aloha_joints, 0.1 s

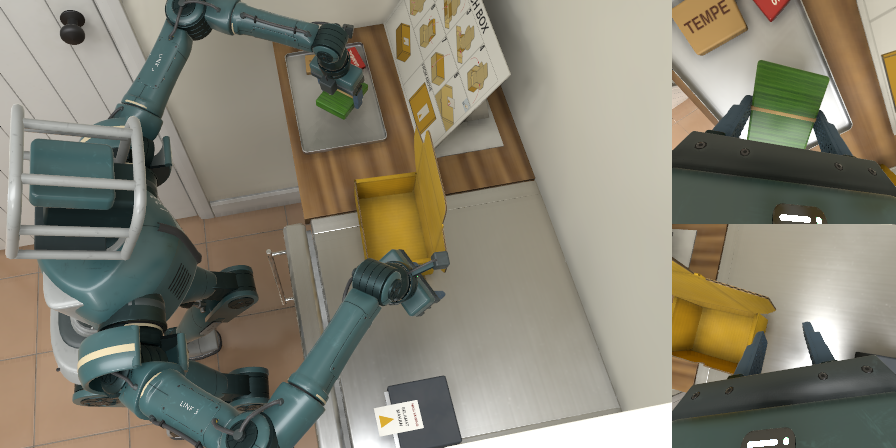R joints 126 40 -113 93 -80 59 -149, 584 -160 155, 53 21 -82, 36 -93 0, 50. L joints 122 53 -119 88 99 -86 76, 518 364 64, 11 13 -98, 72 -69 -1, 80. Torso joints 252. Base. Camera 373 -557 1262, 5 44 -89, 98 -18 -3
[2.125, 0.932, -2.083, 1.537, 1.720, -1.500, 1.333, 0.73, 2.197, 0.695, -1.980, 1.621, -1.396, 1.028, -2.604, 0.45, 0.252, 0.000, 0.000, 0.000]

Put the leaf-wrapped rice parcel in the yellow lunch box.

[2.158, 0.824, -2.060, 1.501, 1.787, -1.529, 1.313, 0.71, 2.198, 0.695, -1.980, 1.620, -1.395, 1.028, -2.605, 0.45, 0.251, 0.000, 0.000, 0.000]
